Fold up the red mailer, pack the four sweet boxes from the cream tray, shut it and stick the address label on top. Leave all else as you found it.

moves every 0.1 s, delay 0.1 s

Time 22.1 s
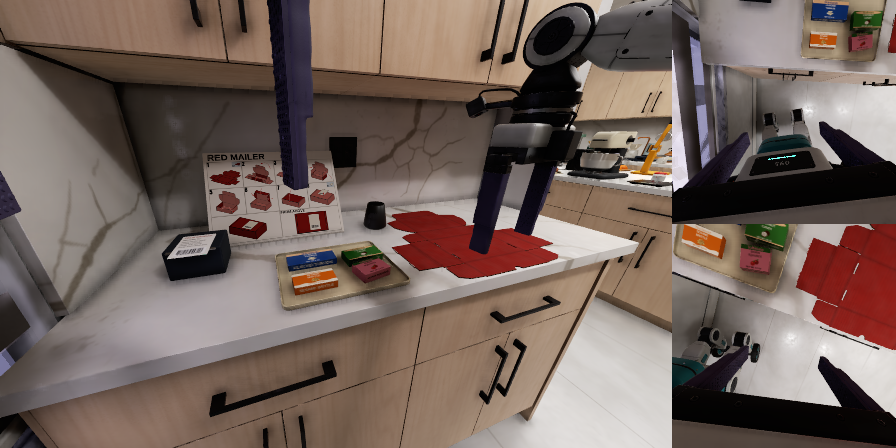C521 R568542333500600500587500549128e605493271 L476509281500600500587500549128e439478226 E471521

hold
R500498500 L500498500
R500493500e500493500 L500493500e500493500
R500487500e500486500 L500487500e499486500
R500482500e500481500 L500481500e499481500
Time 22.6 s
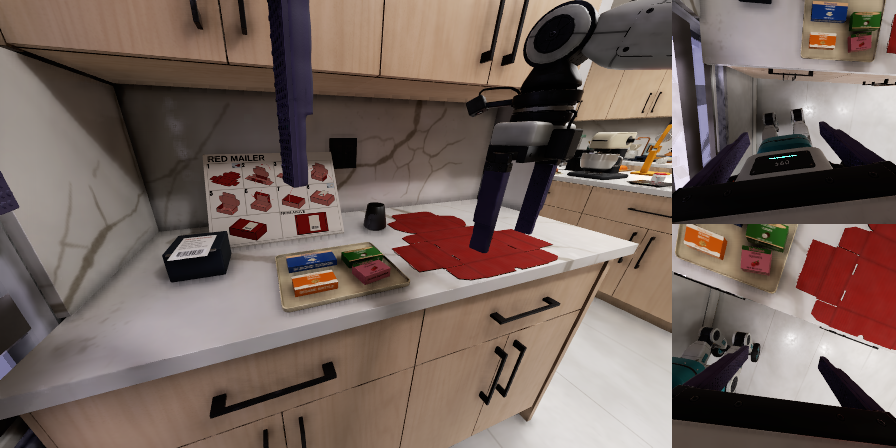C521 R568541333500600500587500549128e605492271 L476509281500600500587500549128e439478226 E471521

R500477500e499479500 L500477500e502480501
R500475500e499478500 L500475500e505478499
R500476500e499479500 L500476500e505478497
R500478500e500479500 L500479500e503479498
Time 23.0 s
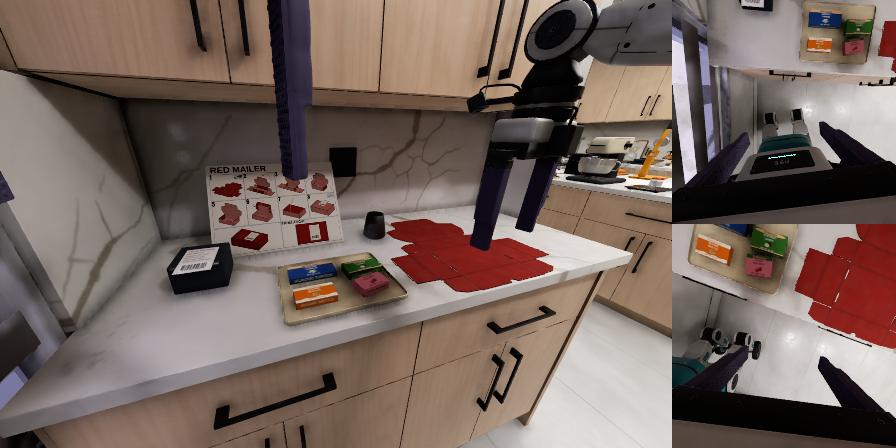C521 R568540333500600500587500549128e605493271 L476507281500600500587500549128e440479226 E471521

R500480500e500480500 L500480500e501480499
R500482500e501481500 L500482500e497481502
R500482500e501481500 L500482500e497481502
R500481500e500480500 L500481500e499480500
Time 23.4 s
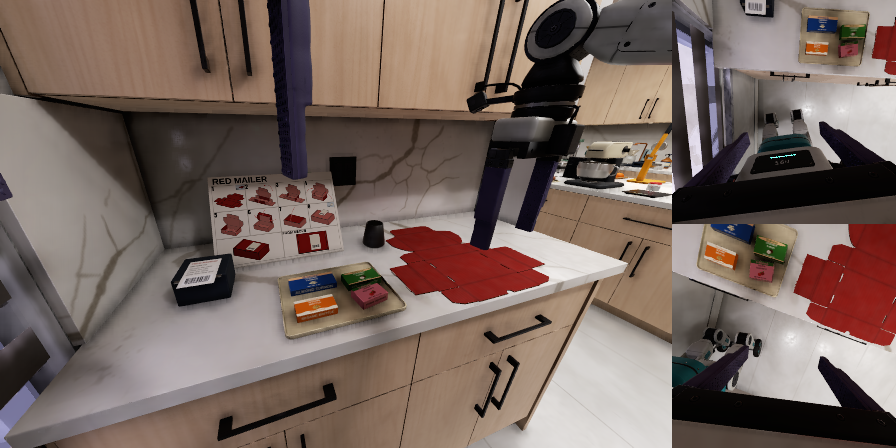C521 R568540333500600500587500549128e605492271 L476508281500600500587500549128e440478226 E471521

R500479500e500479500 L500479500e502479499
R500479500e500479500 L500479500e502479499
R500480500e500480500 L500480500e500480500
R500481500e500480500 L500480500e500480500
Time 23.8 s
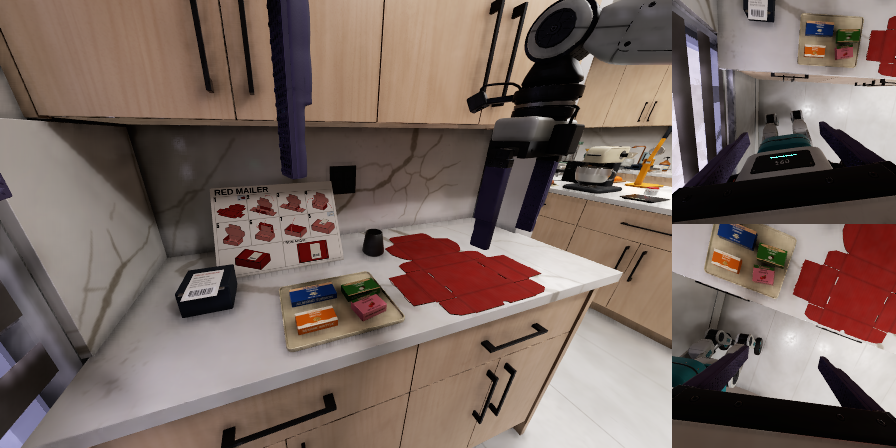C521 R568540333500600500587500549128e605492271 L476507281500600500587500549128e440477226 E471521

R500481500e501480500 L500481500e497481502
R500485500e502481500 L501485500e494481502
R500491500e502487500 L500492500e495486500
hold
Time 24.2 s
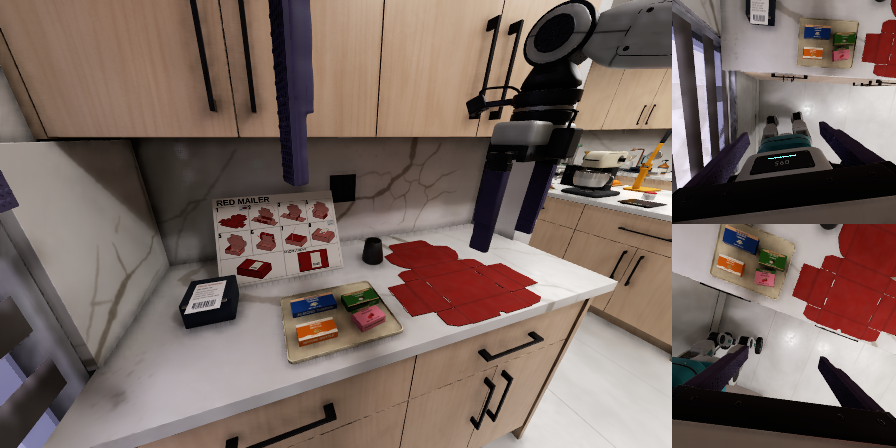C521 R568542333500600500587500549128e605493271 L476509281500600500587500549128e439478226 E471521

hold
hold
L500499500
hold
B499500501
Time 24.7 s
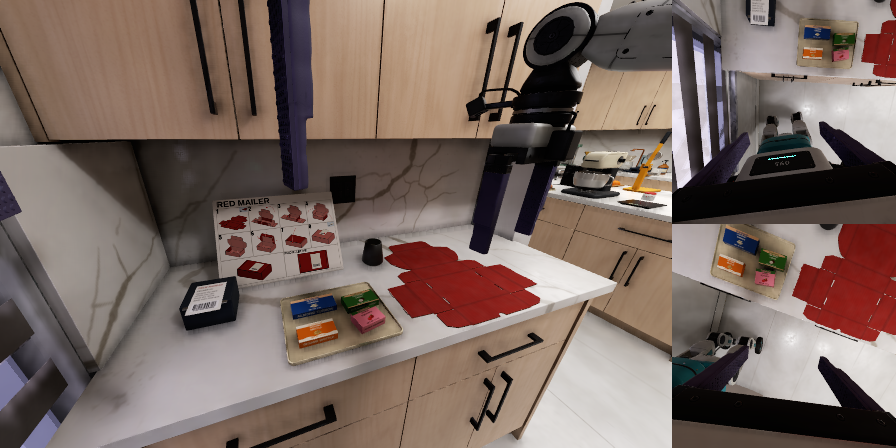C521 R568542333500600500587500549128e605493271 L476509281500600500587500549128e439478226 E471521

B497500505
B494500512
B491500520
B487500527
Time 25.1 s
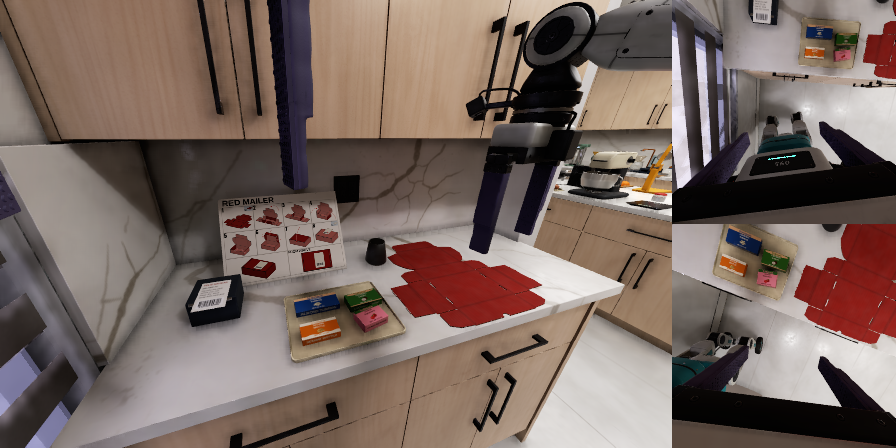C521 R568542333500600500587500549128e605493271 L476509281500600500587500549128e439478226 E471521

R499500500 B484499534
B481499540
B478499546
B475499552
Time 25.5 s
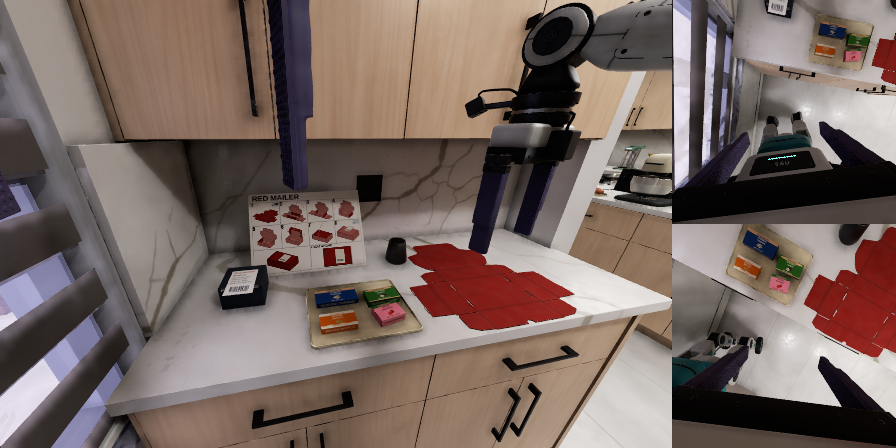C521 R568542333500600500587500549128e606492270 L476509281500600500587500549128e438478228 E471521

L499499499 B472499558
R500499500 B469498563
B467498567
R500500500 B466498571
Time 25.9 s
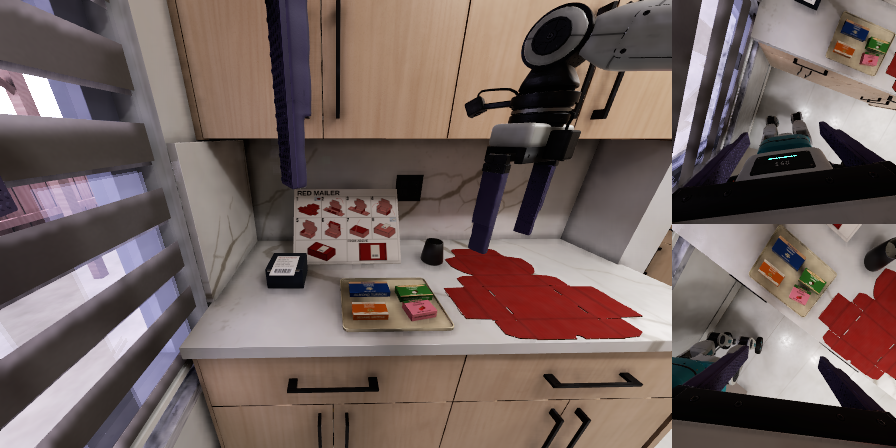C521 R568542333500600500587500549128e605492271 L476509281500600500587500549128e438478226 E471521

B465498574
B463497577
R500500500 B462497580
L501500499 B461497582
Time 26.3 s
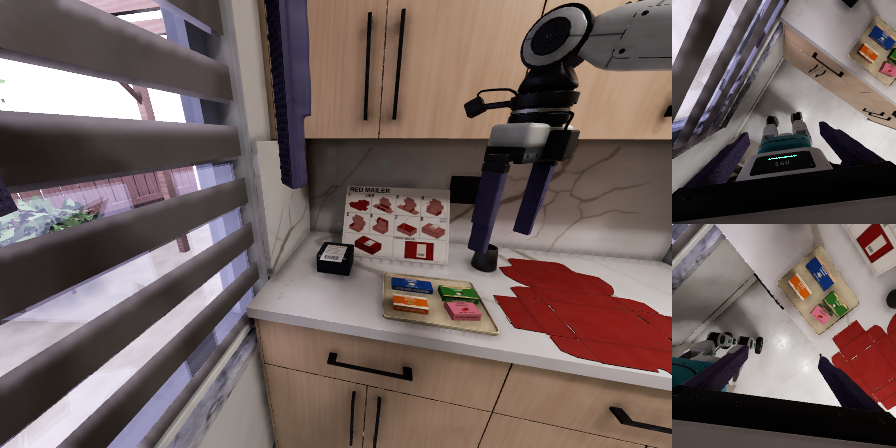C521 R568542334500600500587500549128e606492270 L476509281500600500587499549128e438478230 E471521

B460497582
B460497582
B461497582
B462497581
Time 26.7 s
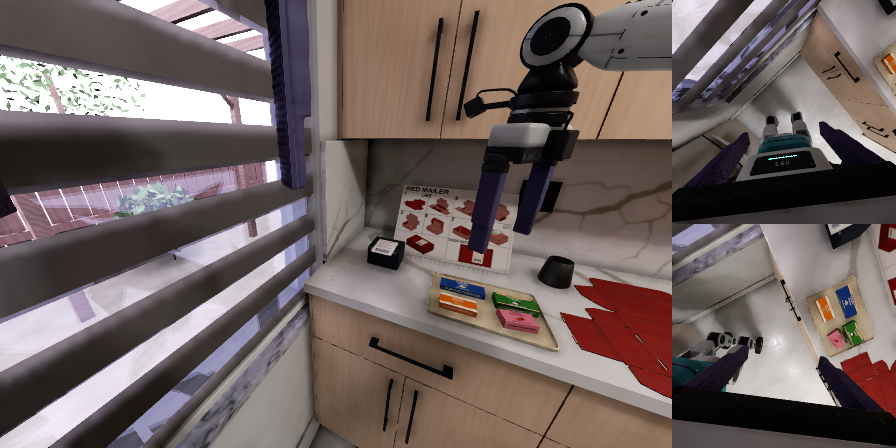C521 R567542334500600500587500549128e605492272 L476509280500600500587499549128e438478226 E471521

B462497580
B463497577
B464497574
B466498571
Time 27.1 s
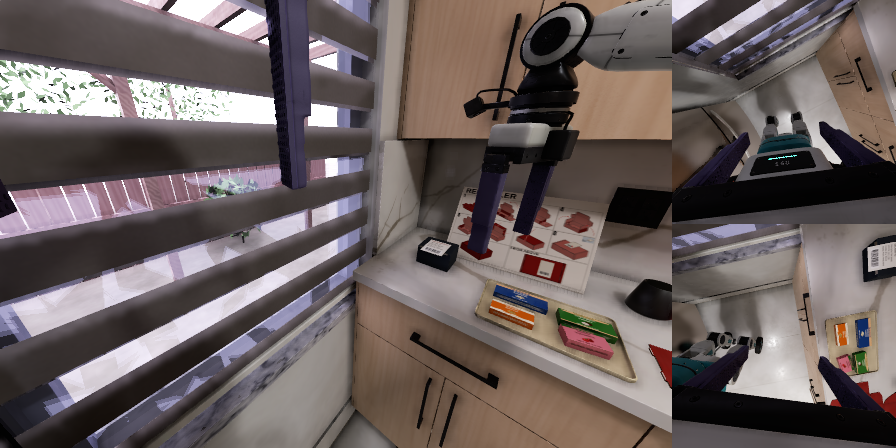C521 R567542334501600500587500549128e605492271 L476509280500600500587499549128e438478226 E471521

B468498567
B470498563
B472499558
B475499552
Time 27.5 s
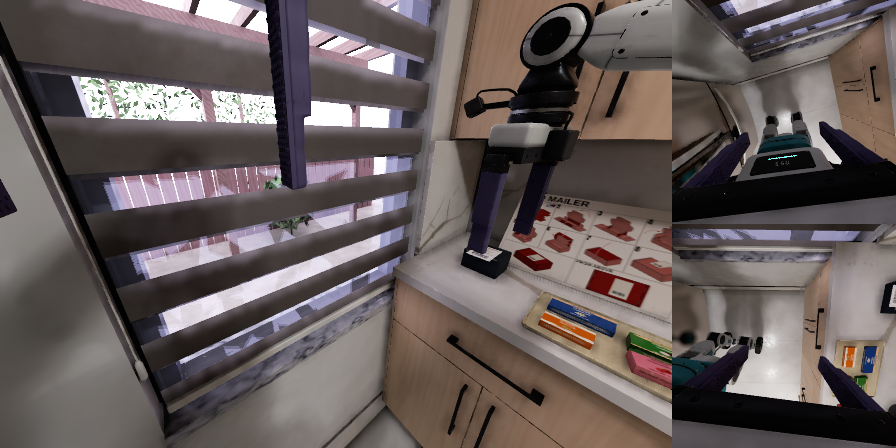C521 R567542334500600500587500549128e605492271 L476509280500600500587499549128e438478226 E471521

R500500500 B478499546
B481499540
R501501500 L501500501 B484500533
R501500500 B488500526
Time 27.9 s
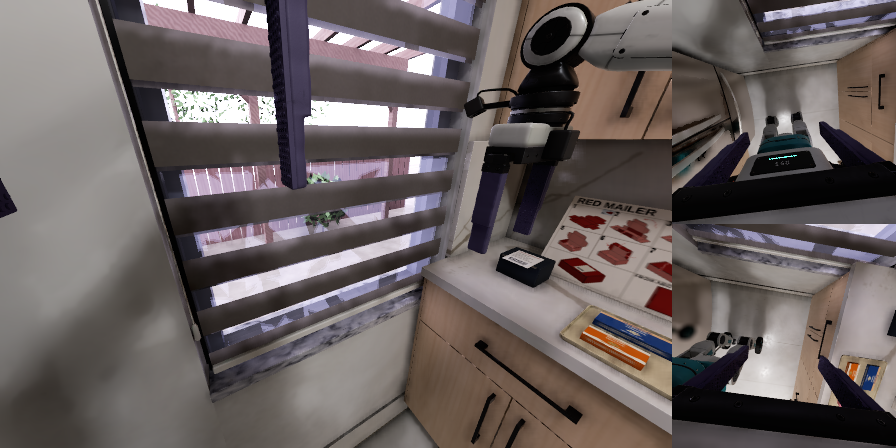C521 R568542333500600500587500549128e605492271 L476509280500600500587500549128e438478226 E471521

B491500519
B494500512
R501501500 B497500505
B497500501
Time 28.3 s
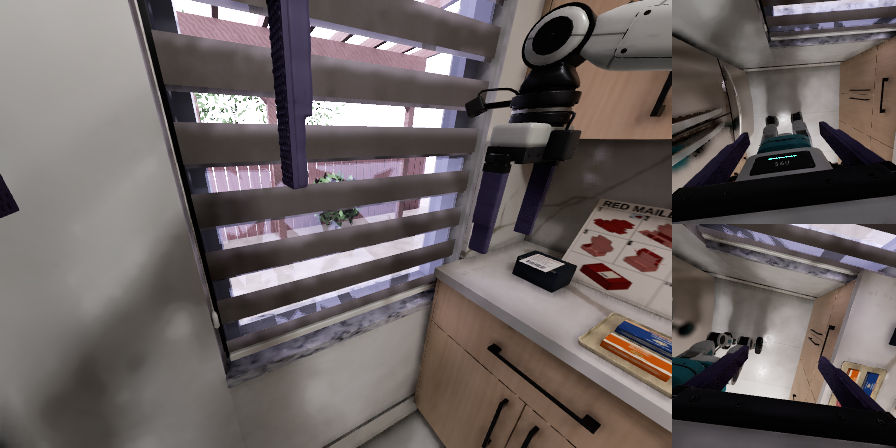C521 R568542333500600500587500549128e605493271 L476509280500600500587500549128e439478226 E471521

B491500500
L501500500 B484500500
B477500500
B470500501
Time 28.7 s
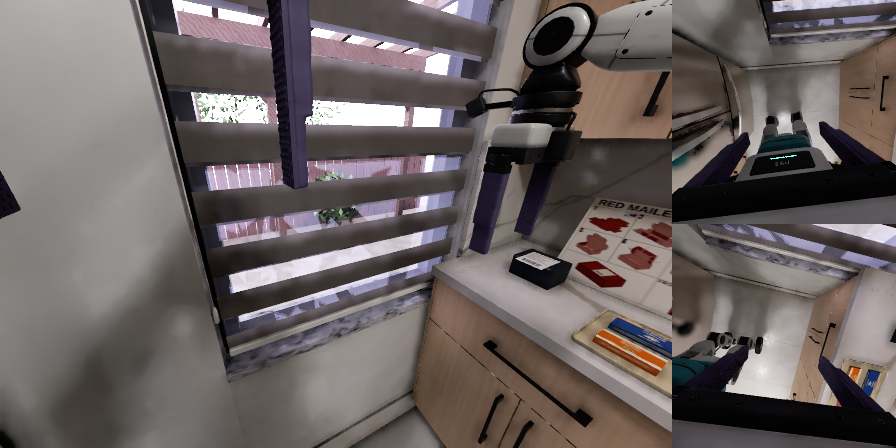C521 R568542333500600500587500549128e606493271 L476509281500600500587500549128e439478226 E471521

B463500501
B458500501
B453500500
B448500500
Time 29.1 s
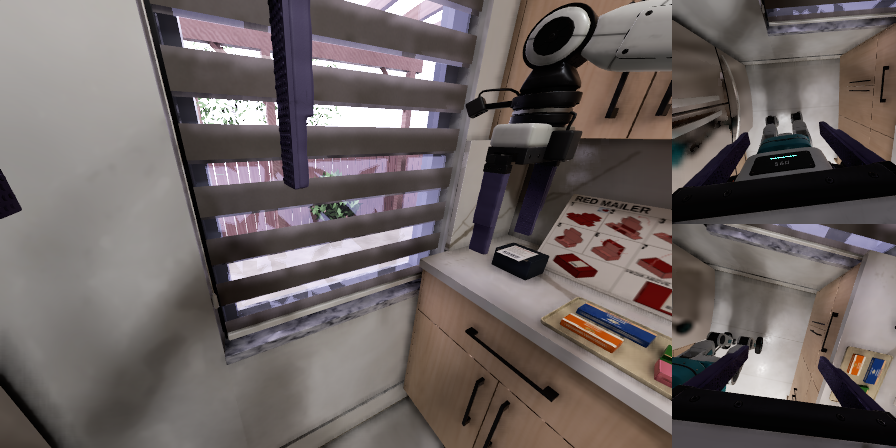C521 R568542333500600500587500549128e606493271 L476509281500600500587500549128e439478226 E471521

B443500501
B439500501
B436500501
B434500501
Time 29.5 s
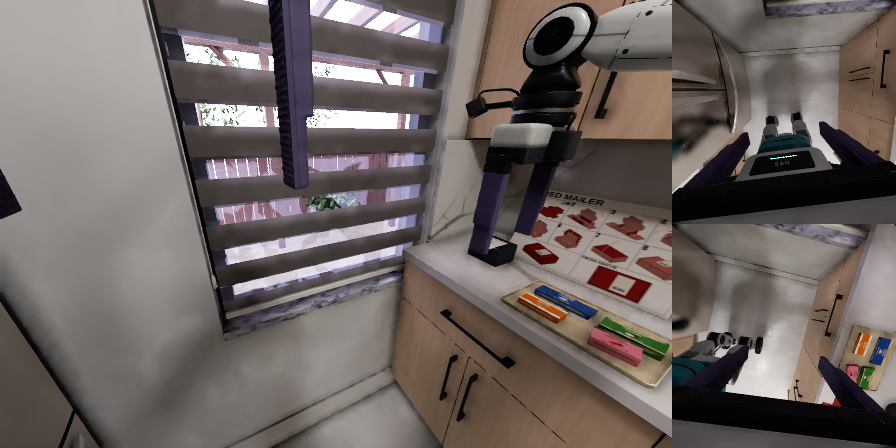C521 R568542333500600500587500549128e606493271 L476509281500600500587500549128e439478226 E471521

B432500501
B430500500
B429500500
B429500501
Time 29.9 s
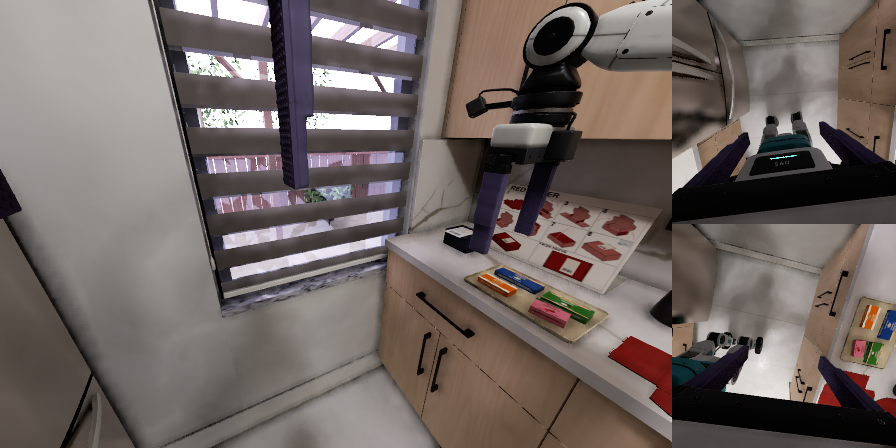C521 R568542333500600500587500549128e604493274 L476509281500600500587500549128e437478229 E471521

B429500501
B431500501
B433500501
B436500501
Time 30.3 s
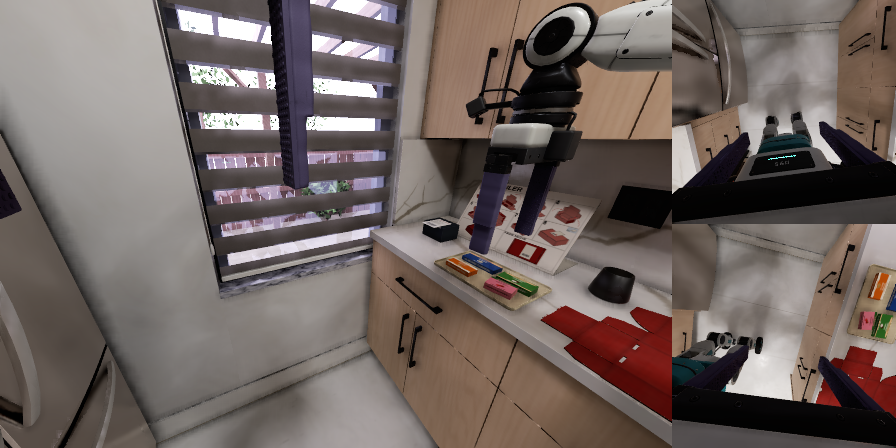C521 R568542333500600500587500549128e605493271 L476509281500600500587500549128e439478226 E471521

B439500500
B443500500
B447500501
B452500501
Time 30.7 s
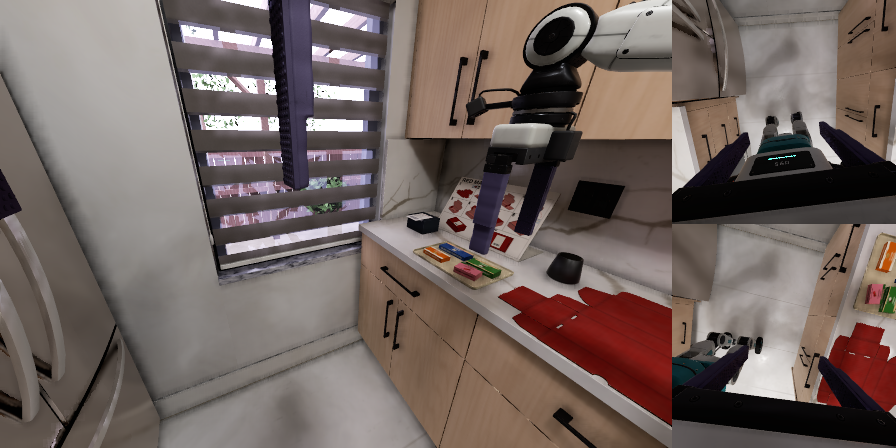C521 R568542333500600500587500549128e605493271 L476509281500600500587500549128e439478226 E471521

B458500500
B464500500
B470500501
B476500501
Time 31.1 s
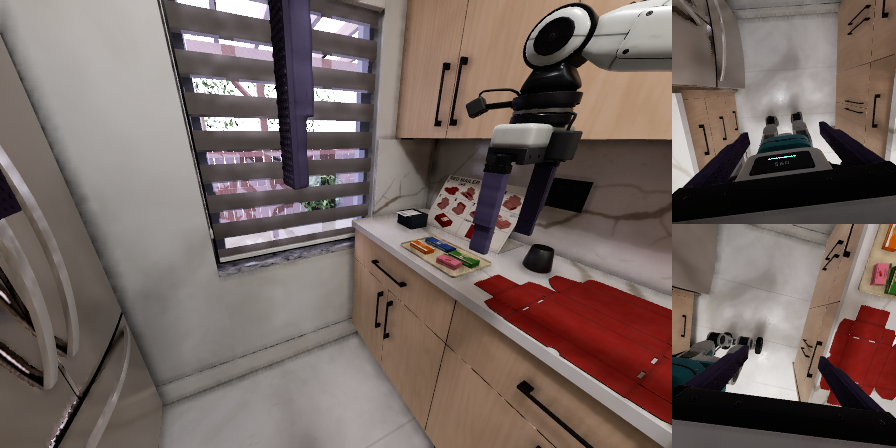C521 R568542333500600500587500549128e605493271 L476509281500600501587500549128e439478226 E471521

B482500500
B489500500
B496500499
B502500496
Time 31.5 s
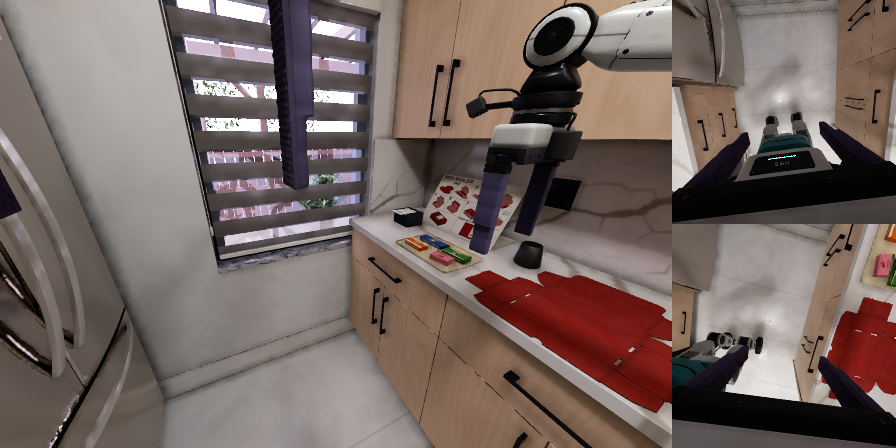C521 R568542333500600500587500549128e605493271 L476509281500600501587500549128e439478226 E471521

B506500491
B508500484
B511499477
R501499500 B514499471
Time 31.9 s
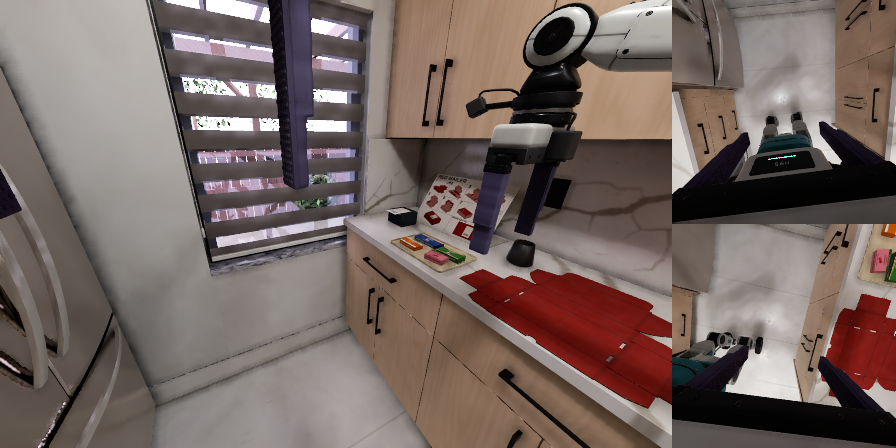C521 R568542333500600500587500549128e606493271 L476509281500600500587500549128e439478226 E471521

B517499465
B520500460
B523499454
B526499449
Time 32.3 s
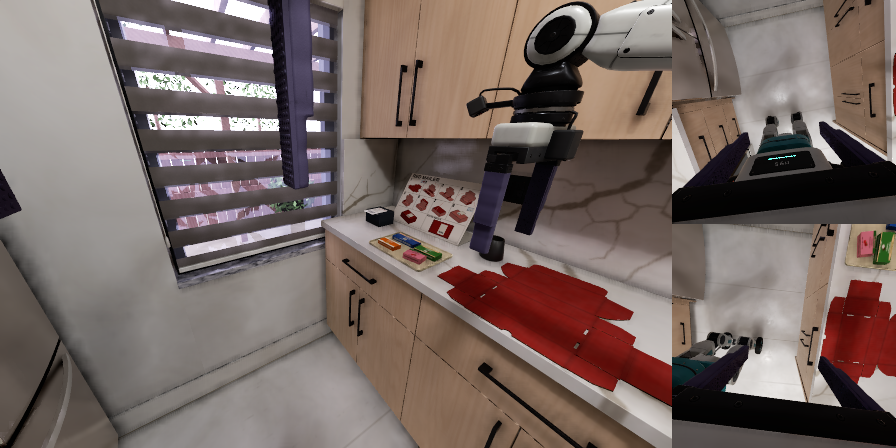C521 R568541333500600500587500549128e606493271 L476509281500600500587500549128e439478226 E471521

R501501500 B528499444
B530498439
B533498435
L501500501 B535498431
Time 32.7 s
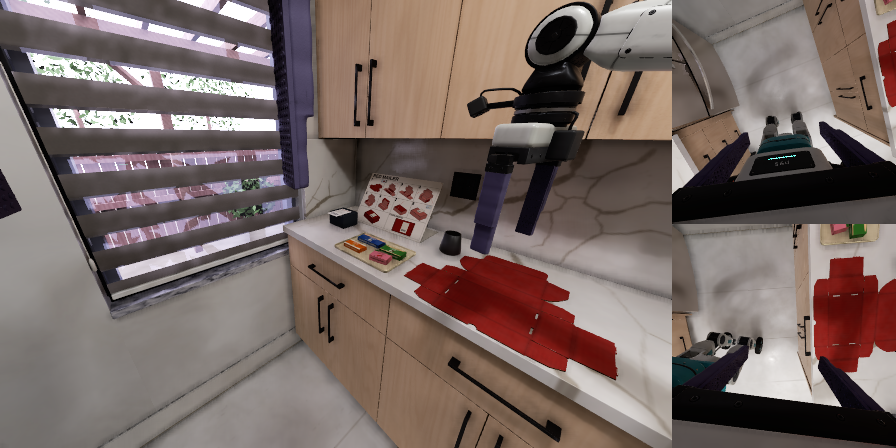C521 R568542333500600500587500549128e605493272 L476509281500600500587500549128e439478223 E471521

B536498428
R501500500 B537497425
B539497422
L501500500 B540497420
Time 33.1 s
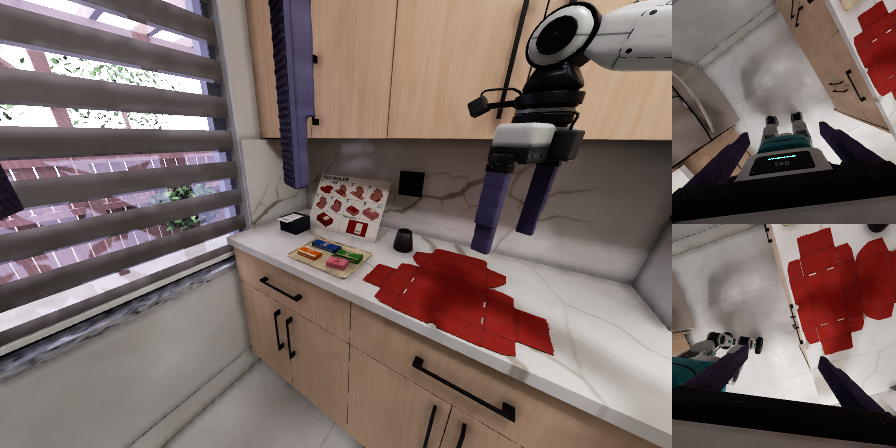C521 R569542333500600500587500549128e606493271 L476509281500600500587500549128e439478226 E471521

B541497418
B542497417
L501500500 B542497417
B541497417
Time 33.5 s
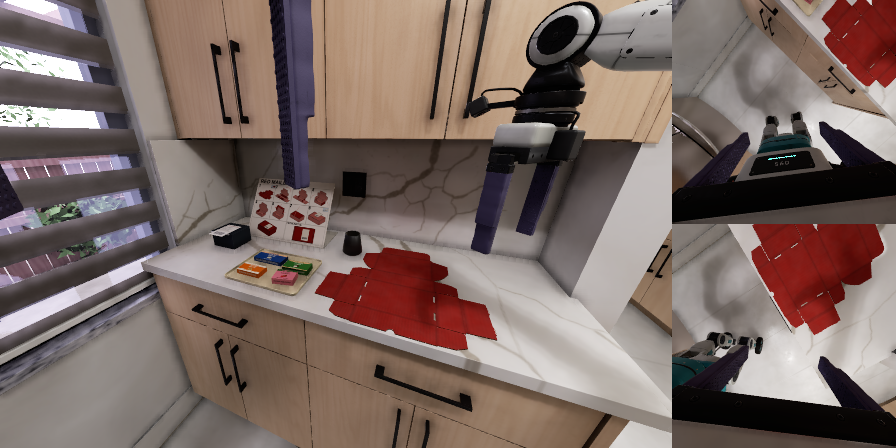C521 R569542333500600500587500549128e606493271 L476509281500600500587500549128e439478226 E471521

B541496417
B541496418
B541497419
B540498421
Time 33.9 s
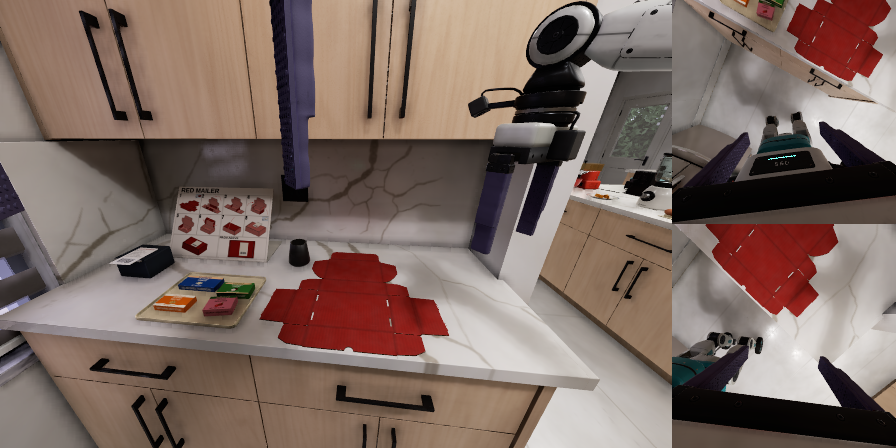C521 R569542333500600500587500549128e606493271 L476509281500600500587500549128e439478226 E471521

B538498423
B536497426
B535497430
B534498433
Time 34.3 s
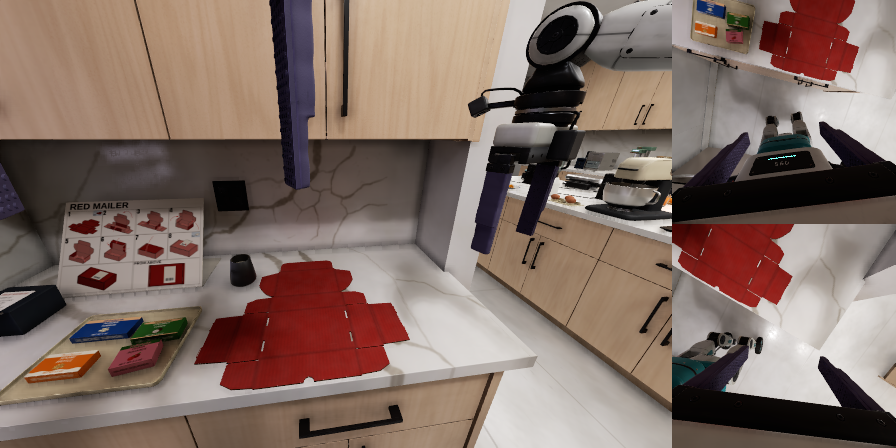C521 R568542333500600500587500549128e606493271 L476509281500600500587500549128e439478226 E471521

B532499437
B529499442
R500500500 B526498447
R500500500 B524498451
